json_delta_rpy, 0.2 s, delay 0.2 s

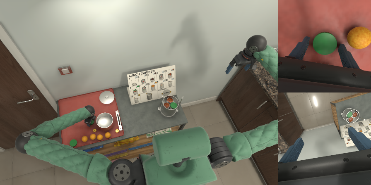R 474 -509 694, 0 0 -100, 0 100 0, 110. L 641 428 23, 5 10 -99, 89 -46 0, 72. Base. Camera -71 227 1611, 49 -14 -86, -23 -97 3

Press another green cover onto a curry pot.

{"right": {"position": {"x": -0.4, "y": 0.0, "z": 0.1}}}
